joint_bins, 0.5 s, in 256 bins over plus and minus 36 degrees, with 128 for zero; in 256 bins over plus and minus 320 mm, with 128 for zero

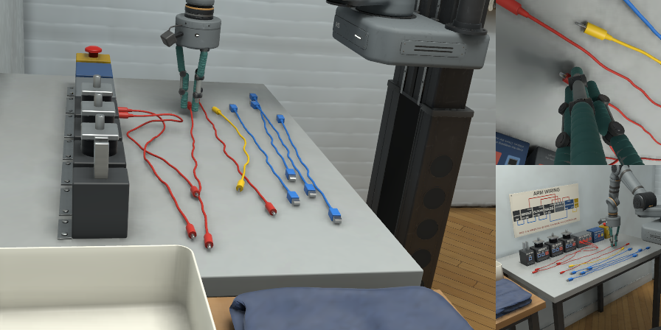R joints -31 44 45 123 -3 13 85, 499 11 30, 1 0 -100, -98 19 -1, 18. Torso joints 791. Base. Camera 756 1503 495, -24 -90 -37, -97 22 10

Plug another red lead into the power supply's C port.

140 99 104 118 115 167 60 26 128 128 128 128
